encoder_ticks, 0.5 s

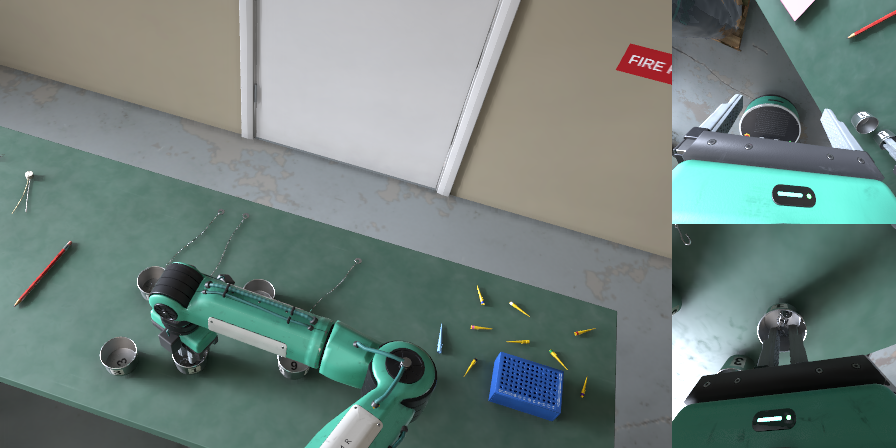R joints 77 68 -80 111 85 -90 -74, 521 -380 44, -1 0 -100, -90 -45 1, 14. L joints 93 12 -77 72 89 -103 62, 665 7 192, 0 0 -100, 2 -100 0, 110. Torso joints 529. Camera -33 -263 1138, 51 -36 -78, -47 -88 10
2924,2824,1143,3316,3013,1019,1210,14,3107,2183,1171,2869,3056,871,2749,110,529

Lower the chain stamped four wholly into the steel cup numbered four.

2964,2789,1154,3167,3032,984,1054,25,3106,2183,1171,2869,3055,872,2749,110,530
